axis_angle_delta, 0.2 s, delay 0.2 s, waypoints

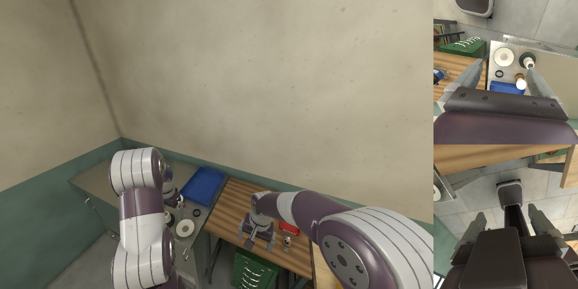R 350 29 268, 0 -1 -100, 0 -100 1, 94. L 332 406 258, 0 -1 -100, 0 100 -1, 94. Base. Head 24 30. Camera 27 48 868, 79 34 -51, 40 -92 1

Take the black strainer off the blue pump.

right position: -0.6 -0.7 0.2; rotation: 0.93 -0.36 0.00 0.4
left position: -0.6 -0.7 0.4; rotation: 0.98 -0.18 -0.09 0.3
base: 3.7 0.7 0.1
